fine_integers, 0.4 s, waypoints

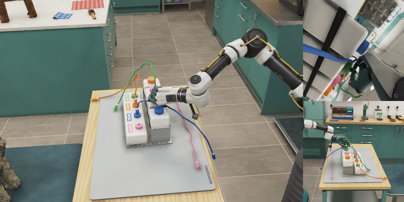R 499 -651 1034, -10 -99 -14, 99 -8 -10, 3, tips 18 35 106, 19 60 108, 7 45 62, -11 43 56, -22 42 51. Base. Camera 1109 265 1741, -45 -69 -57, -83 56 -3
49948,-65053,103365,13417,13423,-12742,300,1774,3463,10563,1871,5978,10847,675,4548,6203,-1059,4313,5592,-2244,4152,5092,0,0,0

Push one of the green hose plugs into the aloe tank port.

49893,-64776,103165,13375,13451,-12802,1481,1747,2668,10653,1716,6865,10715,675,4448,6803,-1059,4213,5892,-2144,4052,5392,46,-35,1
